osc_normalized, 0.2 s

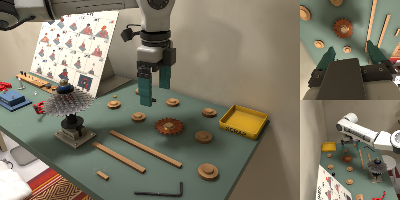R 751 67 118, -1 0 -100, -95 -30 1, 93. Base. Camera 363 -317 395, 60 63 -48, 71 -70 -2

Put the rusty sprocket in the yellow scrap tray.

[0.106, -0.085, -0.166, 0.004, 0.002, 0.299, -0.98, 0.000, 0.000, 0.000]
